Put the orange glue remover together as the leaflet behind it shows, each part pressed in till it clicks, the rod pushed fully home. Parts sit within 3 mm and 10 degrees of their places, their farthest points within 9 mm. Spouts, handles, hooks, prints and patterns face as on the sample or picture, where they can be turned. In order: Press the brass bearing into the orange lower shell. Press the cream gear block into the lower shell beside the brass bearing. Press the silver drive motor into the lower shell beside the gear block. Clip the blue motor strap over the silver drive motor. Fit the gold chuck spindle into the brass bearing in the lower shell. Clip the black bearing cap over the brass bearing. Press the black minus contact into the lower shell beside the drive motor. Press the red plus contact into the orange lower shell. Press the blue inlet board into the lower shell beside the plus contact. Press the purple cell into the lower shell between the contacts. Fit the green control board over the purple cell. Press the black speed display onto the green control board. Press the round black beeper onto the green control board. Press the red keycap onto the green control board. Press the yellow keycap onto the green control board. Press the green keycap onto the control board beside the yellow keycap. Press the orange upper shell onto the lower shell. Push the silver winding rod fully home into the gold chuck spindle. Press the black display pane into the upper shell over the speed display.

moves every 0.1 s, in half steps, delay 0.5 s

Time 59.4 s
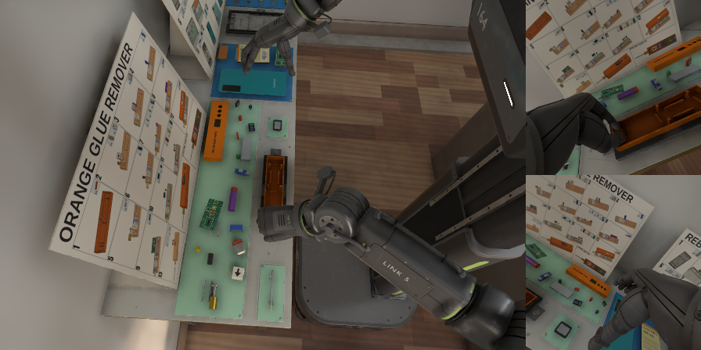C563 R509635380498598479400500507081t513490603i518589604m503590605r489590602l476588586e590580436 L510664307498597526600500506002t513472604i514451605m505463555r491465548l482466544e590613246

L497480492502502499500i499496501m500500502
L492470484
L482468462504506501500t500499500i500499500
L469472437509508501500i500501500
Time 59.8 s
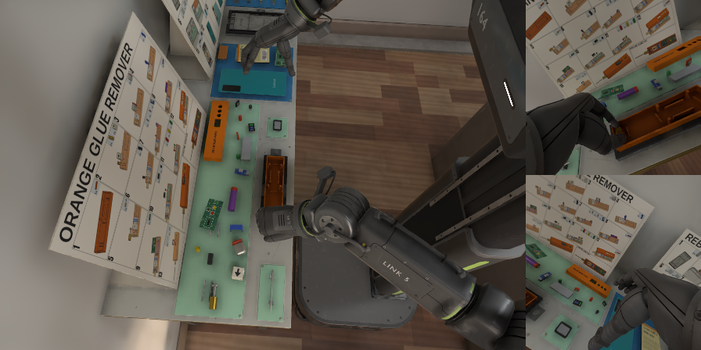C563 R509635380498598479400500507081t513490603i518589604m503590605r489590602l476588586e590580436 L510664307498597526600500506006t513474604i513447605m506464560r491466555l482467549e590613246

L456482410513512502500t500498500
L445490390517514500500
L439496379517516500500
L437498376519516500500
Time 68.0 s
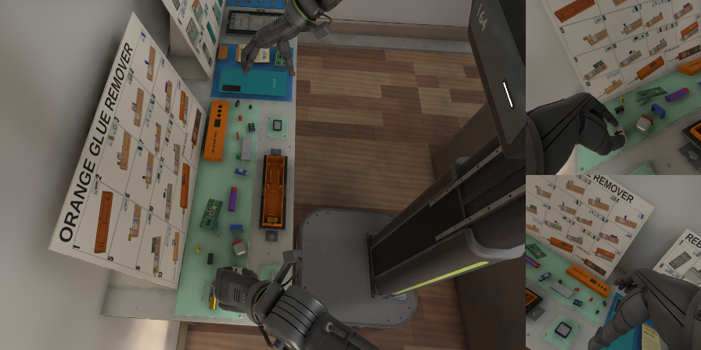C563 R509635380498598479400500507081t513490603i518589604m503590605r489590602l476588586e590580436 L493661279504591542600500491008t513475604i513446605m505463562r492466556l482467550e573599217

hold
hold
L502500499
hold
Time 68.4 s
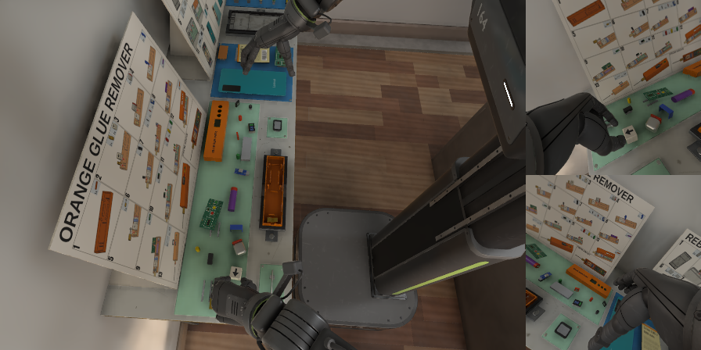C563 R509635380498598479400500507081t513490603i518589604m503590605r489590602l476588586e590580436 L493659273504591542600500491008t513476604i513445605m505464562r492466556l482467550e572594211

hold
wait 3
L501500502
L503500508
L501502521
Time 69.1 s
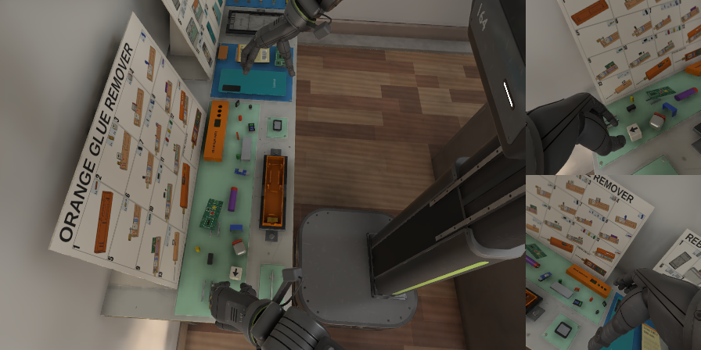C563 R509635380498598479400500507081t513490603i518589604m503590605r489590602l476588586e590580436 L493659272504591542600500491008t513476604i513445605m505464562r492466556l482467550e572594211

L501506534
L499512540
L501518538
L500522525
L502522512
L502518506
hold
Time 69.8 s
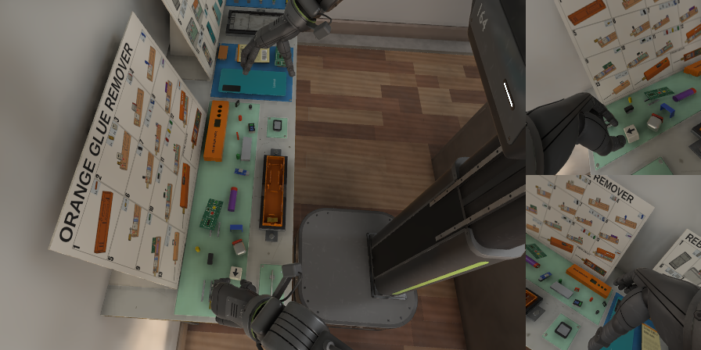C563 R509635380498598479400500507081t513490603i518589604m503590605r489590602l476588586e590580436 L493659275504591542600500491008t513476604i513445605m505464562r492466556l482467550e572595213

hold
hold
L502500499
hold
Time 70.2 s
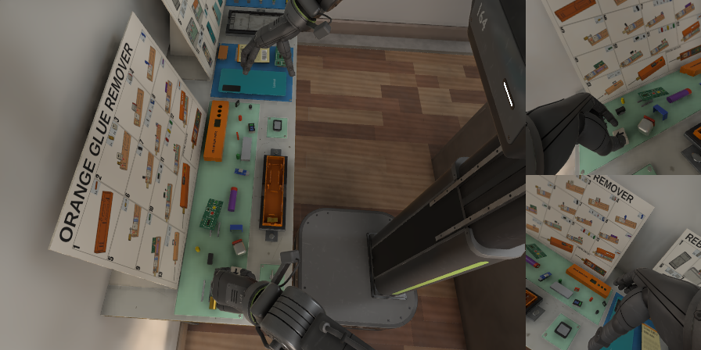C563 R509635380498598479400500507081t513490603i518589604m503590605r489590602l476588586e590580436 L492662280504591542600500491008t513476604i513445605m505464562r492466556l482467550e572599217

hold
Lt500496500i500504500
hold
Li500504500
Lt500498500i500504499r500500499
Lt500493498i501508497m500500498r500500498l500500498
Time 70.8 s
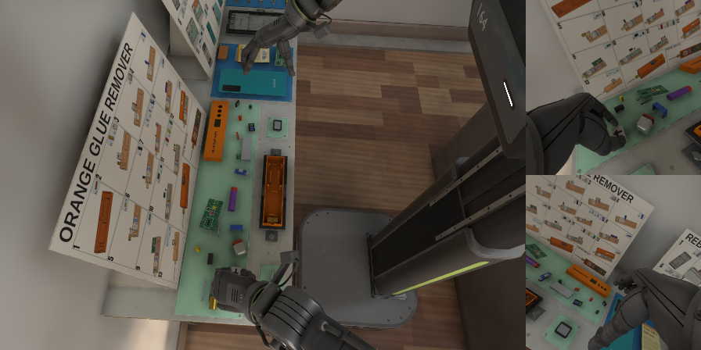C563 R509635380498598479400500507081t513490603i518589604m503590605r489590602l476588586e590580436 L492664280504591542600500491008t513476604i513445605m505464562r492466556l482467550e572600218

Lt500496499i500504499m500500497r500500497l501500498
Ll501500498
Lm500500497r500500498l501500498
Lr500499498l500500498
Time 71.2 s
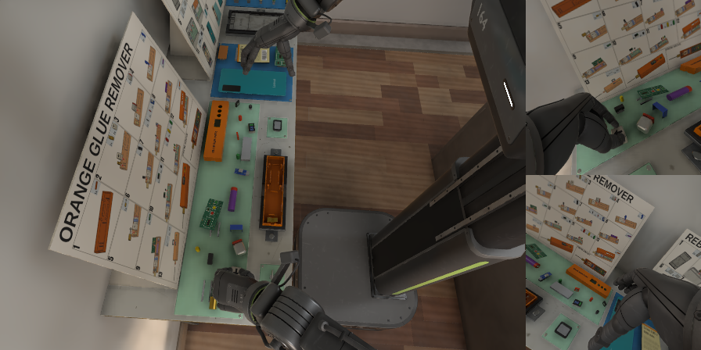C563 R509635380498598479400500507081t513490603i518589604m503590605r489590602l476588586e590580436 L492664280504591542600500491003t513472604i513449605m505464562r492466556l482467550e572599218

Li500503499m500500498
Ll500499499
Lt500496499i501504499m500500499r500499499l500499499
Lm500500499
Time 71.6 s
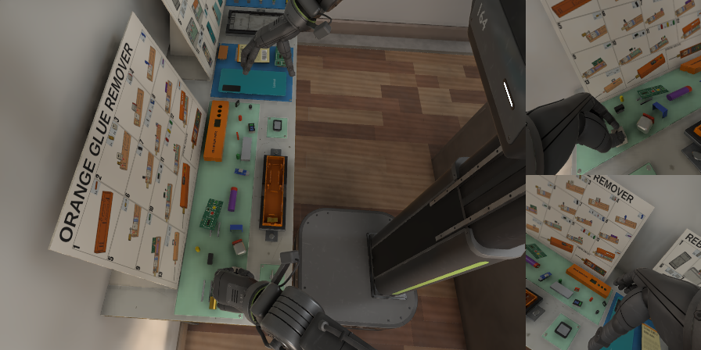C563 R509635380498598479400500507081t513490603i518589604m503590605r489590602l476588586e590580436 L492664280504591542600500491001t513471604i513451605m505463559r492466552l482467548e572599218

Lr500500499l500500499
Lm500500499r500500499
L502494499
L502486499t500495498i500505498m500500499r500499499l500500499
L503474503
L508462512m500499499
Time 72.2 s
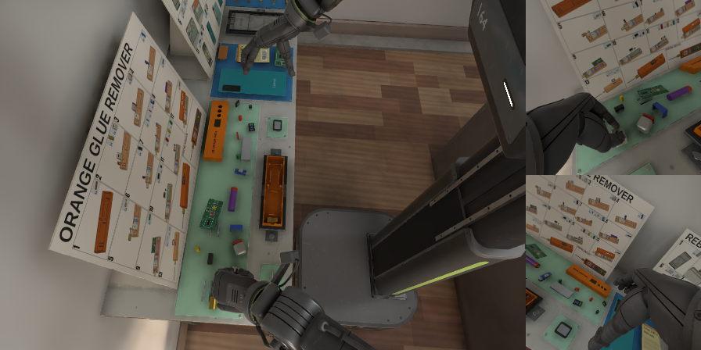C563 R509635380498598479400500507081t513490603i518589604m503590605r489590602l476588586e590580436 L492664280504591542600500491001t513471604i514451605m505463557r492465551l482466546e572599218

L519458531500498500500i501505498m500499499r500500499
L533462558500496500500m500500499
L548474583500494500500t501494498m500500499l500499499
L560484604500492500500t501493498i501506498
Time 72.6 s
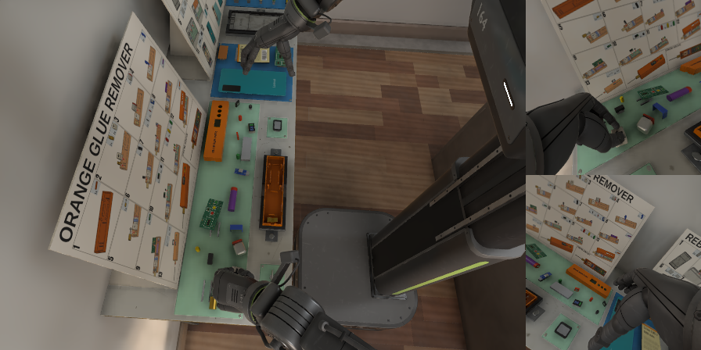C563 R509635380498598479400500507081t513490603i518589604m503590605r489590602l476588586e590580436 L492663280504591542600500491001t513471604i513451605m505463556r492465550l482466545e572599218

L567492614500490500500m500500499r500500499
L569496620500490500500
L564500611500490500500m500500499
L554502593t501493498i501507498
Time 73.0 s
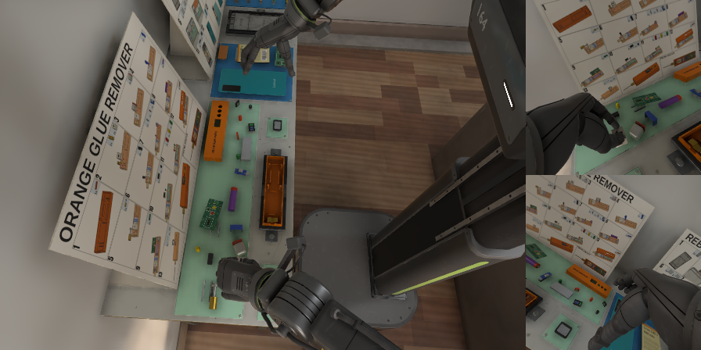C563 R509635380498598479400500507081t513490603i518589604m503590605r489590602l476588586e590580436 L495657285503591542600500492002t513472604i514451605m505463555r492465549l482466544e574600218

L538502567r499499499
L525502540500498500500t501492498m500500499l500500499
L513502519
hold
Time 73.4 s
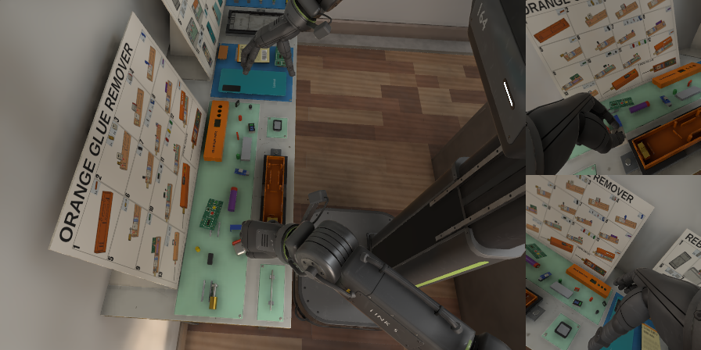C563 R509635380498598479400500507081t513490603i518589604m503590605r489590602l476588586e590580436 L505656302501591542600500497002t513471604i514451605m505463554r492465548l481465544e583608231

Li501508497
hold
hold
hold
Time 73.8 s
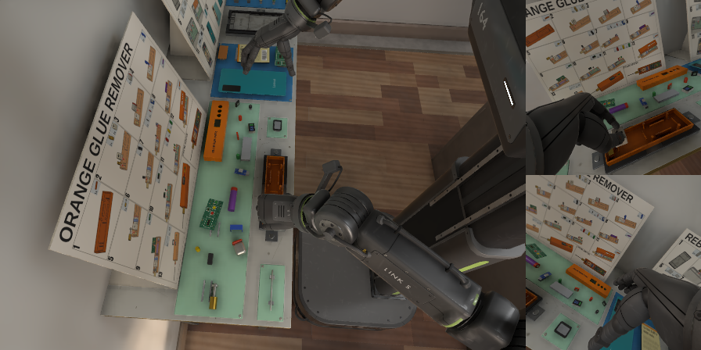C563 R509635380498598479400500507081t513490603i518589604m503590605r489590602l476588586e590580436 L511656313500591542600500500002t513471604i514451605m505462553r491464547l481465543e590612244

hold
hold
hold
hold
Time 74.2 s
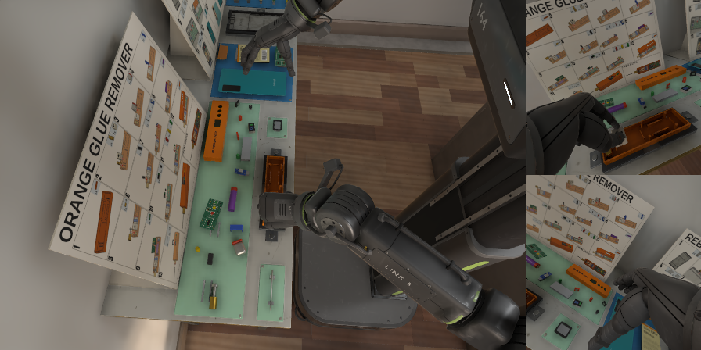C563 R509635380498598479400500507081t513490603i518589604m503590605r489590602l476588586e590580436 L511657314500591542600500500002t513471604i514451605m505462553r491464547l481465543e591612244

hold
hold
L501502497
L501504496502498499500
L501514496
L501522496503498501500e499500498
L501524496501498502500e498502501
L501520496
L501514497
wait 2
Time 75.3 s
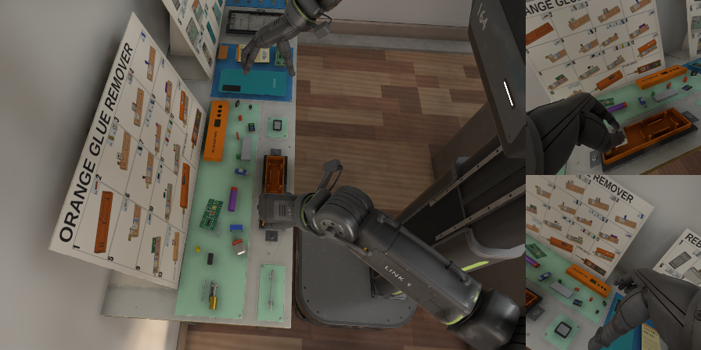C563 R509635380498598479400500507081t513490603i518589604m503590605r489590602l476588586e590580436 L511657313500591542600500500002t513471604i514451605m505462553r491464547l481465543e591612244

hold
hold
L501502497
hold
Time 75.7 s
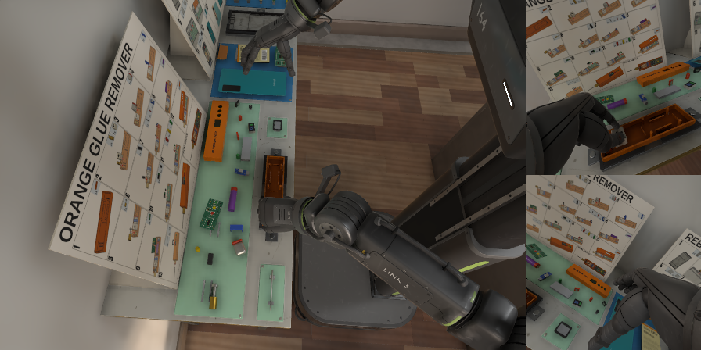C563 R509635380498598479400500507081t513490603i518589604m503590605r489590602l476588586e590580436 L511661313499591542600500501002t513471604i514451605m505462553r491464547l481465543e591612244

L502506499
L502510499
hold
L502512499
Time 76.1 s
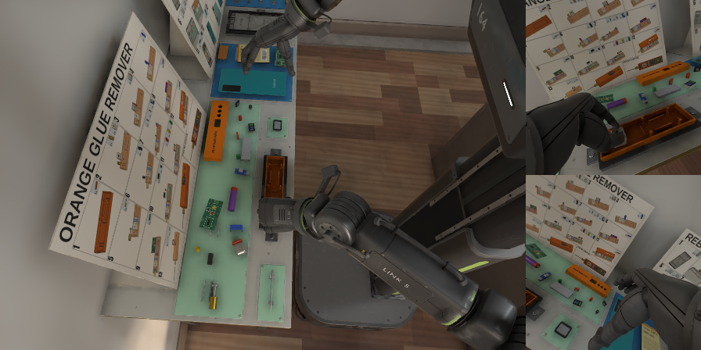C563 R509635380498598479400500507081t513490603i518589604m503590605r489590602l476588586e590580436 L511661313499591542600500501002t513471604i514451605m505462553r491464547l481465543e591612244

hold
hold
hold
L502514499
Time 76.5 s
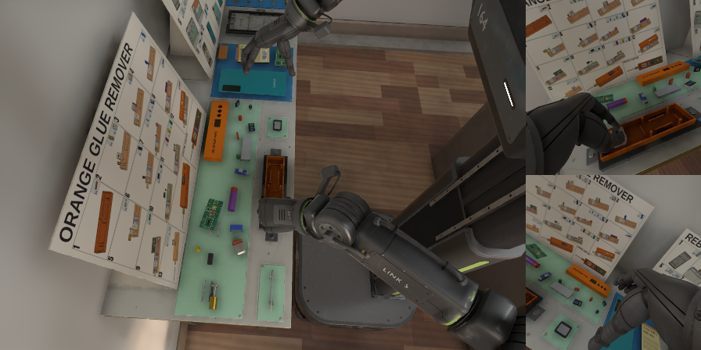C563 R509635380498598479400500507081t513490603i518589604m503590605r489590602l476588586e590580436 L511661313499590543600501501002t513471604i514451605m505462553r491464547l481465543e591612244

L502516499
L502518499
L502520499
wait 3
L502524499
L502526499
L502528499
L502532499
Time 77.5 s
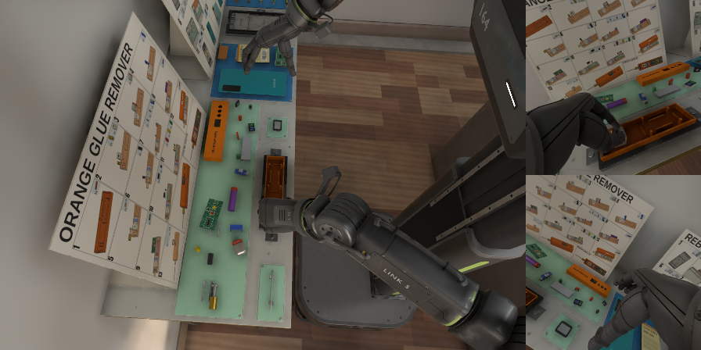C563 R509635380498598479400500507081t513490603i518589604m503590605r489590602l476588586e590580436 L511662313499590543600501501002t514471604i514452605m505462553r491464547l481465543e590612244

hold
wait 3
L501530497
hold
L501528496
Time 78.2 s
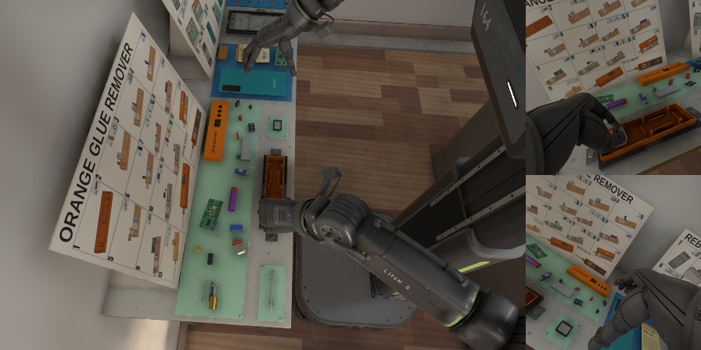C563 R510635380498598479400500507081t513490603i518589604m503590605r489590602l476588586e590580436 L511662313498590543600502501002t515472604i514452605m505462553r491464547l481465543e590612244

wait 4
L503528497
L504528499
L506528500
hold
hold
hold
L504528501
L502528499
L500528500
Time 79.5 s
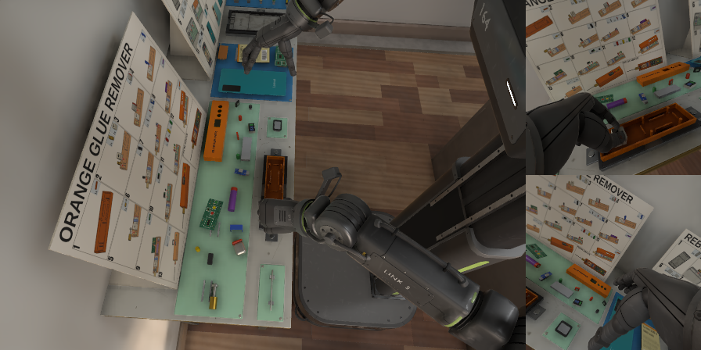C563 R509635380498598479400500507081t513490603i518589604m503590605r489590602l476588586e590580436 L511662313498590543600502501002t515471604i514451605m505462553r491464547l481465543e590612244

L498528501
L496528501
hold
hold
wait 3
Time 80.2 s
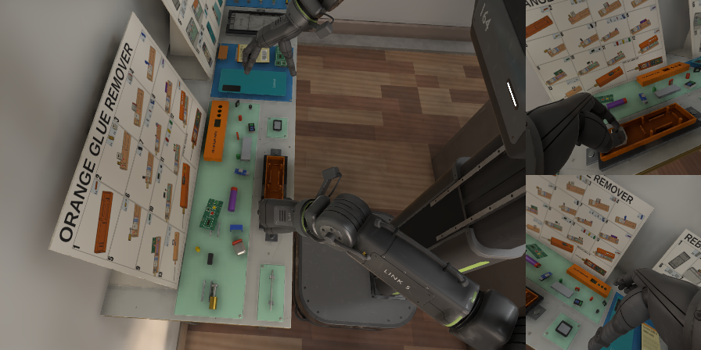C563 R510635380498598479400500507081t513490603i518589604m503590605r489590602l476588586e590580436 L511662313498590543600502501002t515472604i514451605m505462553r491464547l481465543e590612244

L501528502
L501528504
hold
L504528505
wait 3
L501528504
L501528502
L502528499
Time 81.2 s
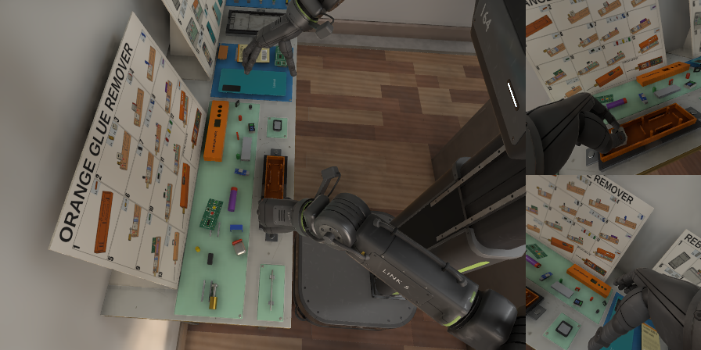C563 R509635380498598479400500507081t513490603i518589604m503590605r489590602l476588586e590580436 L511662313498590543600501501002t514472604i514452604m505463553r491464547l481465543e590613245

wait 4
L502516499
L502506499
L502504499
hold
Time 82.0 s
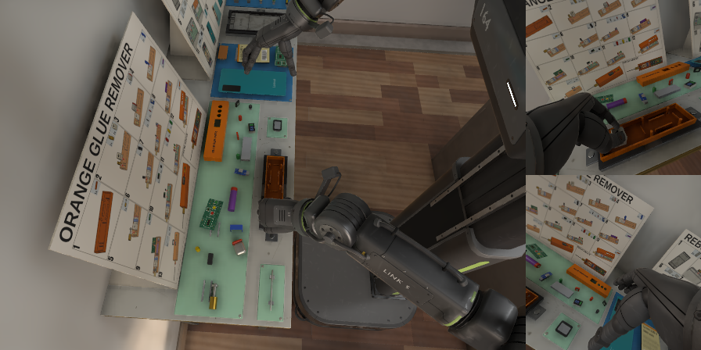C563 R509635380498598479400500507081t513490603i518589604m503590605r489590602l476588586e590580436 L511662313498590543600501501002t514472604i514452604m505463553r491464547l481465543e590612244

hold
hold
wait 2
L502504499
L501500497504500499500
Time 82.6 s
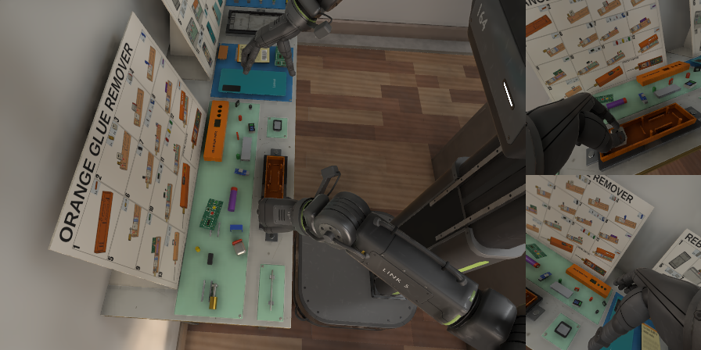C563 R509635380498598479400500507081t513490603i518589604m503590605r489590602l476588586e590580436 L511662313499590543600501501002t514472604i514452605m505463553r491464547l481465543e591613244

L501496497508500499500
L501494496519500500500
L502492493528500501500
L502494493528500501500t500494498i501505498
L502496493522500501500m500500501l501500501
Lr500500501
L501498497506500500500
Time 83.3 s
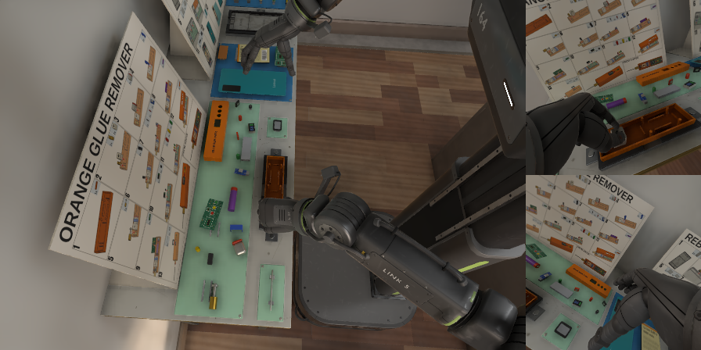C563 R509635380498598479400500507081t513490603i518589604m503590605r489590602l476588586e590580436 L511661313499590545600500501002t513471604i514451605m505463553r491464547l481465543e591612243

hold
hold
hold
hold
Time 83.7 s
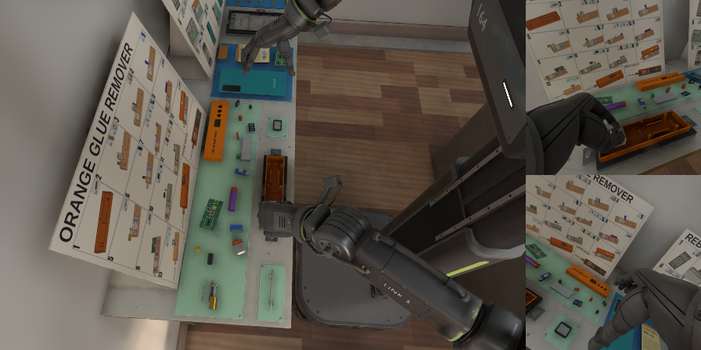C563 R509635380498598479400500507081t513490603i518589604m503590605r489590602l476588586e590580436 L511660313499583556600500501002t513471604i514451605m505463553r491464547l482465543e591611239

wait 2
L501500497503500501500
L502502499506500500500
L502504499509500501500
L502506499511500500500
L501508497511500500500
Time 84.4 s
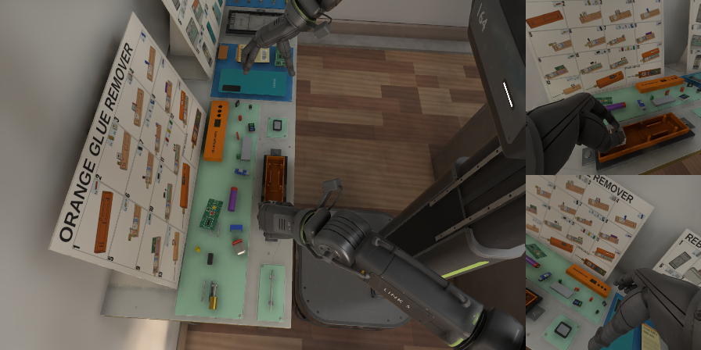C563 R509635380498598479400500507081t513490603i518589604m503590605r489590602l476588586e590580436 L511660313499582557600500501002t513471604i514451605m505463554r491464548l482465544e590611239

L501508497506500500500
hold
hold
hold
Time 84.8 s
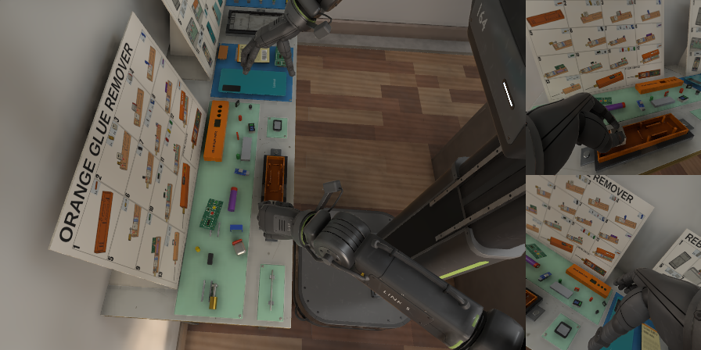C563 R509635380498598479400500507081t513490603i518589604m503590605r489590602l476588586e590580436 L511660313499580560600500501002t513471604i514451605m505463554r491464548l482465544e590610238

hold
Lt500494498i500503499
Lt500494498i500503499r500500499
Lt500493498m500500499l500500499
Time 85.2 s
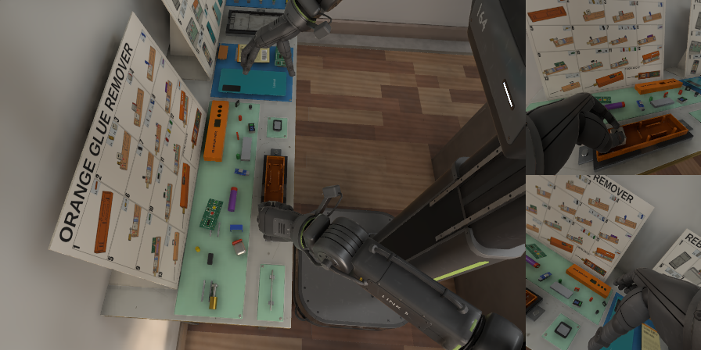C563 R509635380498598479400500507081t513490603i518589604m503590605r489590602l476588586e590580436 L511661313499578562600500501002t513471604i514451605m505463554r491464548l482465544e590610237

hold
hold
L499502498
hold
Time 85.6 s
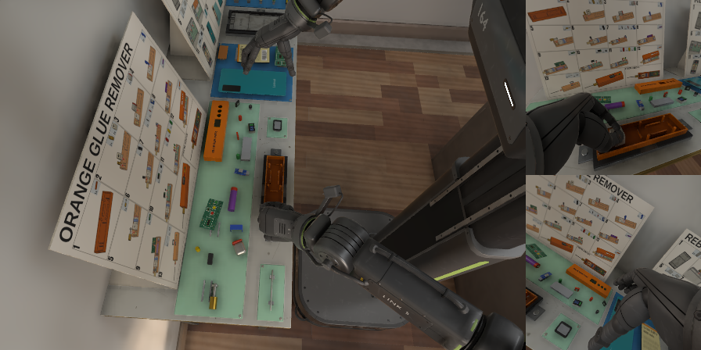C563 R509635380498598479400500507081t513490603i518589604m503590605r489590602l476588586e590580436 L511661313499578562600500501000t513469603i515457603m505463554r491464548l482465544e590610237

Lt500494498
L499500498
hold
hold
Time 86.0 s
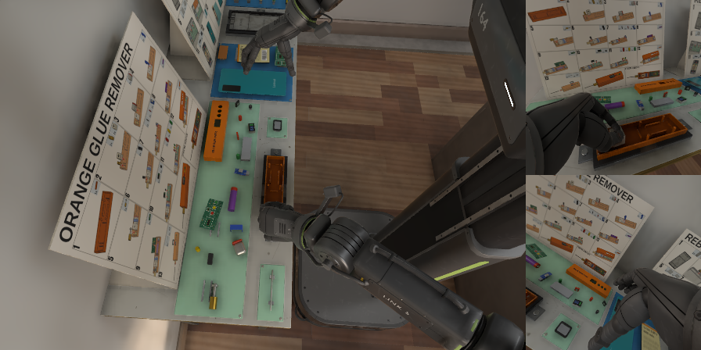C563 R509635380498598479400500507081t513490603i518589604m503590605r489590602l476588586e590580436 L511661313499578562600500501000t513468603i514458602m505463553r491464547l482465543e590610237

hold
L500500500
hold
L500502500
